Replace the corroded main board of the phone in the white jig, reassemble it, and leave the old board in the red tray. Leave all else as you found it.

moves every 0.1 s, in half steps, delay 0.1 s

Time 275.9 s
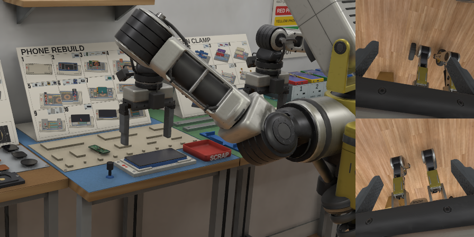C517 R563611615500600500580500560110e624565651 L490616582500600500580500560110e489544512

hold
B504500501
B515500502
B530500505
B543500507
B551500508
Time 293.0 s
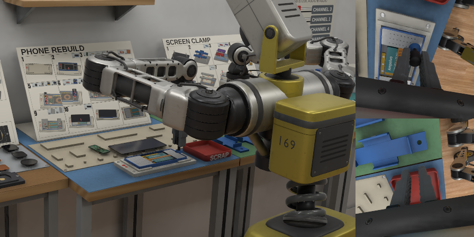C517 R551634681500600500560500420014e623577692 L510640646501600500561500421017e461580593

hold
L500512500
L500522500
L500526500
L500522500
L500504500
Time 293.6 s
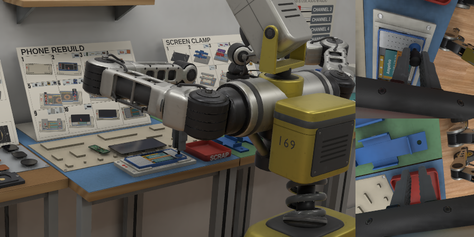C517 R551634681500600500560500420014e623577692 L510643646500600500561500421017e461582593

L497490500
L486472488
L468462472500500503500
L447476455
L432492441e457492417
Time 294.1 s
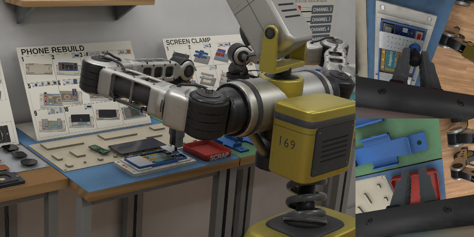C517 R552634681500600500560500420014e623577692 L507639643500600500561500421016e459580589

L426498433
L425498432
L423500433
L424502434
L430512438
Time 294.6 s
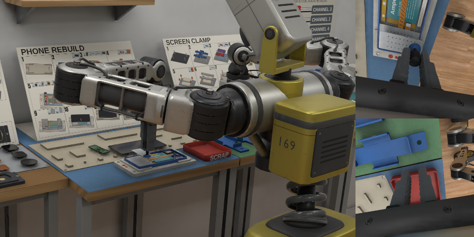C517 R551634681500600500560500420014e623577692 L486637625500600500561500421016e449580564

L440524445e495510421
L462536466
L485542487
L498528497
L500508500
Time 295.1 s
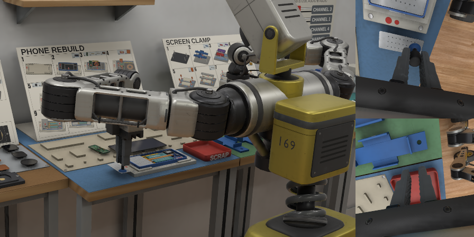C517 R551634681500600500560500420014e623577692 L473645614500600500561500420016e447584547

hold
hold
L501508502
L503514500500498497500
L502516499
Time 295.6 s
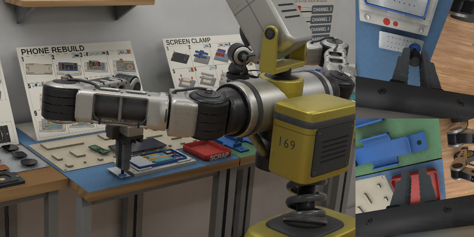C517 R551634681500600500560500420014e623577692 L474647614500600500561500421016e447585547

L499514498499500498500
L497510502490500493500
L495510504479500486500
L495512504475500481500
L495512504475500481500
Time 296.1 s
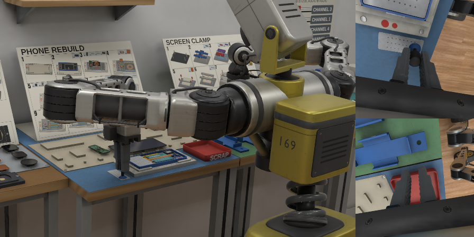C517 R552634681500600500560500420014e623577692 L473648614508599490561487422017e447586550

L497500502483500488500
L498488501
L498488501
L500492500
L500498500
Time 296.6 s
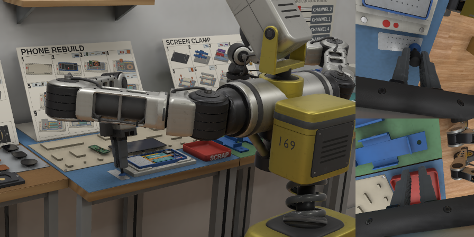C517 R552634681500600500560500420014e623577692 L473647615515597481559476423017e447586556

hold
L500496500
L501482502
L506466505503500500500
L524462522509502505500e503478513
